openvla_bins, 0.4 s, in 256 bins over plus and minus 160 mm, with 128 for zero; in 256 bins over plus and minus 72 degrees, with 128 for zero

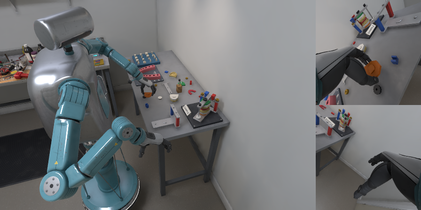R -15 199 845, 4 76 65, 96 -20 19, 96, tips 15 -12 123, 21 106 124, 4 106 125. L -72 -86 1485, 4 76 65, -99 -6 12, 52, tips 15 -12 124, 24 -78 125, 6 -79 125. Base. Camera 963, -4 -76 -65

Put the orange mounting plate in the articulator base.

128 128 128 128 128 128 255 128 128 128 128 128 128 128 128 128 162 174 73 130 168 162 98 128 128 128 128 128 128 128 128 128 128 128 128
